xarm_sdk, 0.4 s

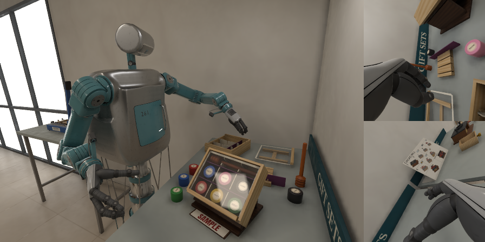R 349 -387 208, 90 40 -17, 35 -90 -27, 96, tips 15 -12 123, 21 106 124, 4 106 125. L 488 302 168, 40 25 -88, -67 73 -10, 12, tips 15 -34 124, 21 -60 125, 4 -60 125. Base. Camera 694 -676 499, -49 83 -26, 87 50 -5
right.set_servo_cartesian([348.6, -387.5, 207.7, -121.8, -71.7, -35.3])
right.set_gripper_position(850)
right.move_thumb(15.0, -12.0, 123.1)
right.move_index(21.2, 105.6, 124.3)
right.move_middle(4.0, 106.3, 125.3)
left.set_servo_cartesian([488.3, 301.6, 167.5, -173.6, 27.3, -134.4])
left.set_gripper_position(103)
left.move_thumb(15.1, -33.5, 124.2)
left.move_index(20.8, -60.0, 125.3)
left.move_middle(3.9, -60.4, 125.4)
base.move(0.0, 0.0, 0.0)

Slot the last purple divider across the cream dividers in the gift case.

left.set_servo_cartesian([535.4, 233.8, 169.6, -172.6, 27.6, -150.9])
left.set_gripper_position(107)
left.move_thumb(15.2, -33.0, 124.2)
left.move_index(20.6, -60.2, 125.4)
left.move_middle(3.9, -60.4, 125.3)
